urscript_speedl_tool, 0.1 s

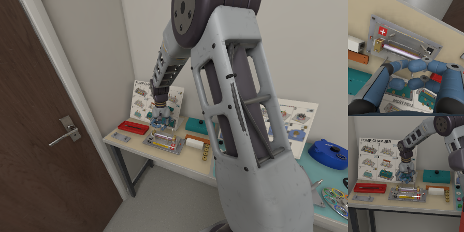R -68 431 536, 0 100 1, -100 0 -4, 0, tips 0 -1 148, 18 11 108, -18 11 108, -18 -11 108. Base. Head -18 33. Camera 541, 0 54 84, 100 0 0

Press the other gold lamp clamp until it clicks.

speedl(in_tool([0.071, -0.163, 0.005, 0.00, 0.00, 0.00]), a=5)
rq_move(254)
set_thumb([0.000, 0.000, 0.000])
set_index([0.000, 0.000, 0.000])
set_middle([0.000, 0.000, 0.000])
set_ring([0.000, 0.000, 0.000])
set_base([0.000, 0.000, 0.00])
set_head([0.00, 0.00])
